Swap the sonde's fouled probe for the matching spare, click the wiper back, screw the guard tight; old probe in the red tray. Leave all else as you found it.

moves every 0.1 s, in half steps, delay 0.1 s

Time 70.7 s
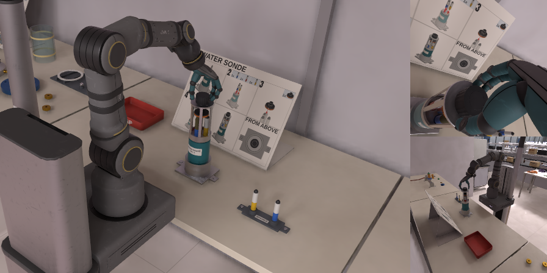C533 R506660549488599498598512517048t513509604i520570605m505570605e452597474

R504498498498640498500
R504500500498640500500
R502500498498640500500
R500502498498640500500
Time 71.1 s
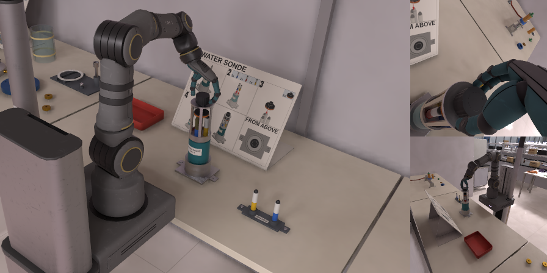C533 R507660549490599506586512450048t513509604i520570605m505570605e458598483

R500500498498640500500
R500500498498640500500
R500500498498632500500
R500500500498594500500
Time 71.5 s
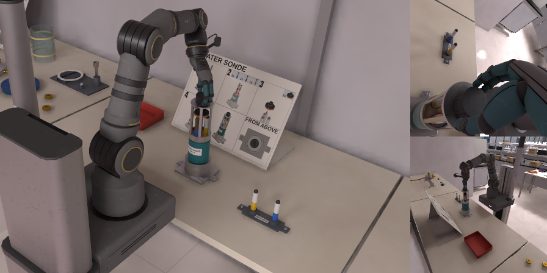C533 R507660549499599512514512402048t513509604i520570605m505570605e470602498

hold
hold
hold
hold
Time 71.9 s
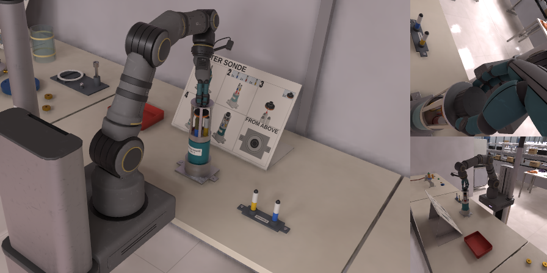C533 R507660549501599511492511401048t513509604i520570605m505570605e472604500

Rt500503500i500497500m500497500
Rt500509500i500491500m500492500
Rt500505500i500494500m500494500
Rt500512499i499495500m500495499
Rt502526493i498488498m500489497
Rt504540483i498480495m499481493
